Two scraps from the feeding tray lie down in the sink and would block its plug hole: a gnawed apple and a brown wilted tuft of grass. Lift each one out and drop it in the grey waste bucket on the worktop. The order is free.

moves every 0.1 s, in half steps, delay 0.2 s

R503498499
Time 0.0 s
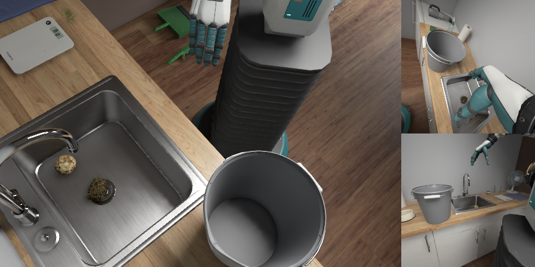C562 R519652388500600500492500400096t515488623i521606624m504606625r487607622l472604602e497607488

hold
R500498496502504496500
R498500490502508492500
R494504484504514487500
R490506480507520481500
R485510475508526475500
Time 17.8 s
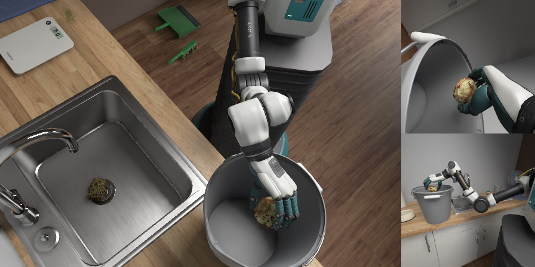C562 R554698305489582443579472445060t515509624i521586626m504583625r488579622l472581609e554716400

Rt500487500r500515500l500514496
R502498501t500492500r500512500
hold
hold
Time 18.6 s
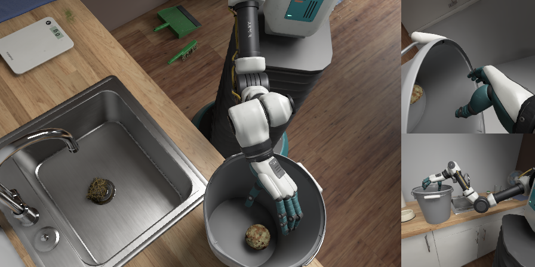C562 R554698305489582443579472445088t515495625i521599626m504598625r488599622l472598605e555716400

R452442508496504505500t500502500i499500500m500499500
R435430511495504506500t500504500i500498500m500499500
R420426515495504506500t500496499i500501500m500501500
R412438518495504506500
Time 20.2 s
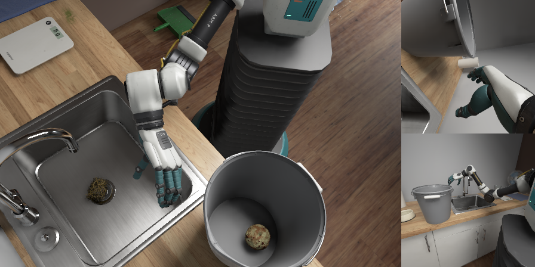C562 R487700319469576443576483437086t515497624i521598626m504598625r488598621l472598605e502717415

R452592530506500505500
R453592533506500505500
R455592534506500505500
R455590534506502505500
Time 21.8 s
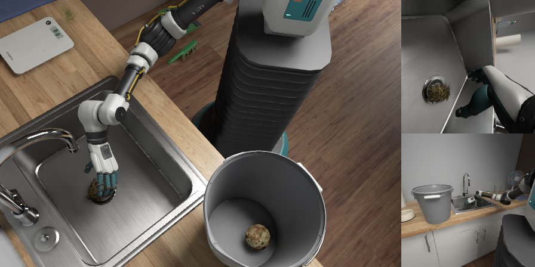C562 R442777349459581458571500430086t515496624i521598626m504597625r488598621l472598605e485726452

R499514497
hold
hold
hold
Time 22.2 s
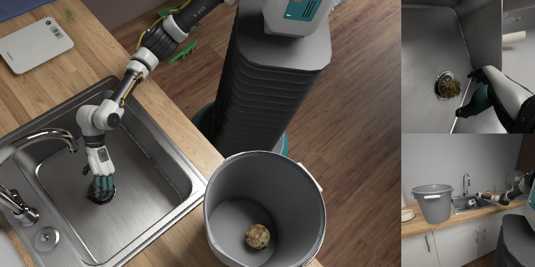C562 R439785350458581458571500429086t515496624i521598626m504597625r488598621l472598605e487726448

R506510501t500504500i500497500m500496500r500496500l500498501
R509528500
R507546499i500497500l501497501
R503550499t500502500i500501500
R504540497t500506501i500498500m500498500
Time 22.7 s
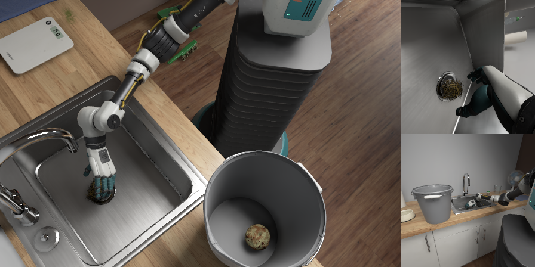C562 R440788350459581458571500429080t515499625i521595626m504594625r488595621l472597606e488727447

R501522498t500502500i500501500m500499500
Rt500505500i500498500m500498500
Rt500497500m500501500l500498501
R503494504t500496500
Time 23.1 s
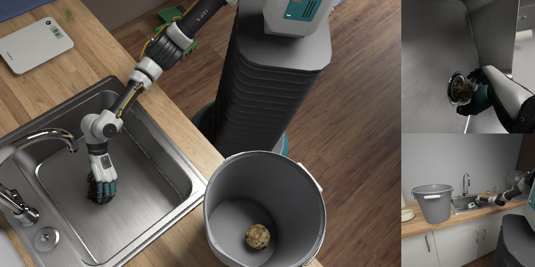C562 R440797349458581458571500429074t515504625i521594626m504592625r488594621l473595607e491726439

hold
Rt500504500i500496500m500494500r500493500l500492502
Rt500510500i500490500m500488500r500487500l500484502
Rm500488500r500487500l500485501
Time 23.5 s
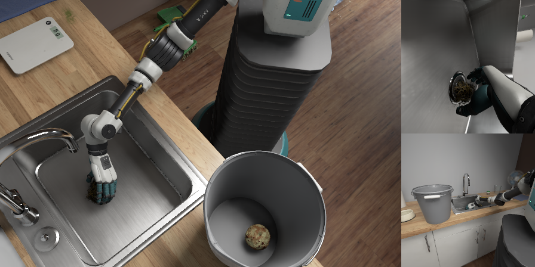C562 R439798349458581458571500429077t515501625i521593626m504593625r488594621l473593608e491726438

Rt500509500i500490500m500488500r500488500l500489500
Rt500508500i500490500m500488500r500488500l500490500
Rt500509500i500489500m500488500r500488500l500489500
Rt500509500i500487500m500488500r500489500l500494500
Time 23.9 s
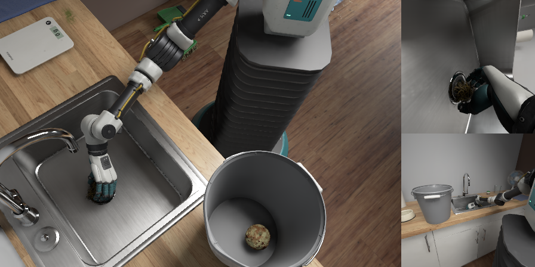C562 R439798349458581458571500429056t515511625i521583626m504580625r488579621l473577609e491726438

Rt500511500i500487500m500494500r500496500l500495500
Rt500512499i500493499m500494499r500496500
Rt500503499i500497499m500498499r500494500l500495500
Rt501506498i500495498m500497499
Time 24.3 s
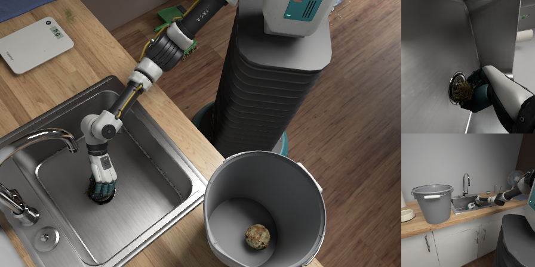C562 R439798349458581458571500429033t515520625i521569626m504567626r488566621l472567609e491726438

Rt501510497i500493498m500496498
Rt501513497i500493498
Rt501513498i499492499m500495499r500499500
Ri499492498
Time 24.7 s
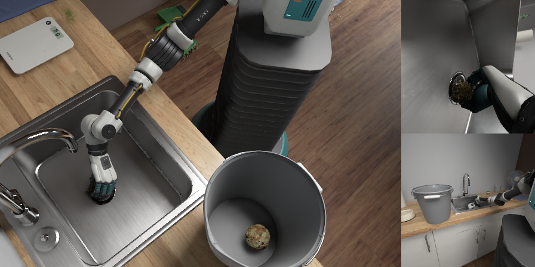C562 R439798349458581458571500429031t515521624i521567626m504566625r488561621l472562609e491726438

hold
Rm500495498
hold
R503488504
